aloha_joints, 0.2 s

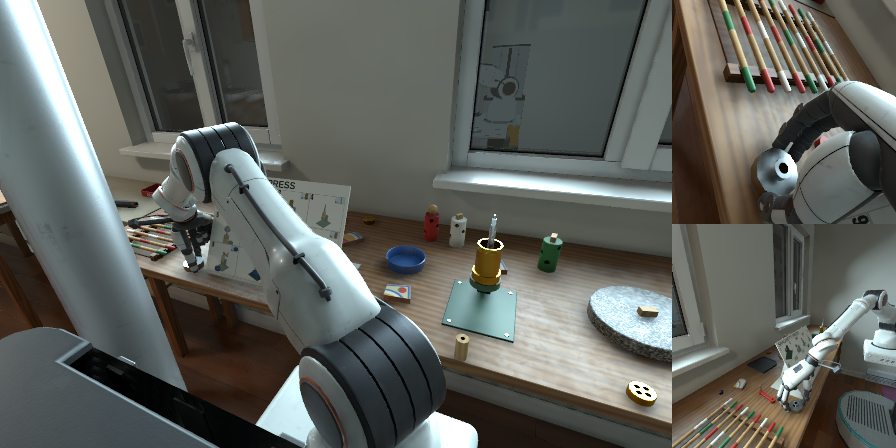R joints -64 57 62 -31 32 27, 446 735 823, 0 -1 -100, 69 72 -1, 51, tips 21 31 176, 33 104 178, 8 103 177, -14 57 86, -30 57 77. Torso joints 503. Base. Camera -169 -95 1397, 78 42 -46, 44 -90 -7
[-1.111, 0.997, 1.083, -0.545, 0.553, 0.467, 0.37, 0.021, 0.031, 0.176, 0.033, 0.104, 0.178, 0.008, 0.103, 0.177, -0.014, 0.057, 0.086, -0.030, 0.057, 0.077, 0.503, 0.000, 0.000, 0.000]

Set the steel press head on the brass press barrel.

[-1.111, 0.997, 1.082, -0.544, 0.554, 0.465, 0.27, 0.022, 0.048, 0.172, 0.032, 0.094, 0.176, 0.008, 0.093, 0.175, -0.014, 0.058, 0.083, -0.030, 0.058, 0.075, 0.503, 0.000, 0.000, 0.000]
